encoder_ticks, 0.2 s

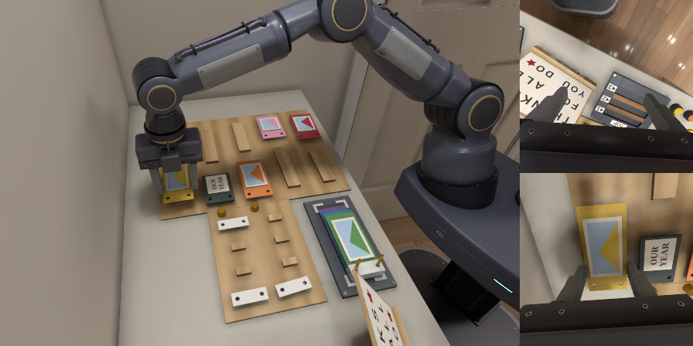R joints 20 49 4 50 -23 76 -82, 598 -424 36, 0 0 -100, -94 35 0, 57. L joints -15 19 0 86 -20 81 19, 460 183 196, 0 0 -100, 0 100 0, 110. Torso joints 415. Base. Camera 747 60 551, -42 -58 -70, -83 56 3
2274,2609,2098,2617,1784,2909,1117,57,1880,2264,2051,3029,1824,2967,2267,110,415,0,0,2048

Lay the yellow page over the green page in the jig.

2243,2541,2099,2692,1785,2916,1153,52,1879,2264,2051,3029,1824,2966,2267,110,415,0,0,2048
